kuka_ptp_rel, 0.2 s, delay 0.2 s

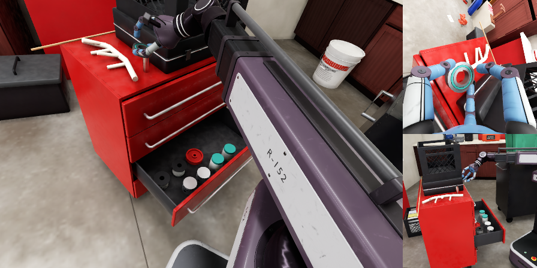R joints 51 52 74 50 -61 1, 612 -428 1029, 83 4 -55, 25 -92 30, 51, tips 0 -39 147, 19 11 143, -33 21 147. Torso joints 685. Camera 212 128 1371, 17 -66 -73, -90 -40 15

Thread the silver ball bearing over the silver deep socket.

PTP_REL {A1 -2.06, A2 0.7, A3 0.6, A4 -9.72, A5 3.23, A6 11.99}
GRIP(36.0)
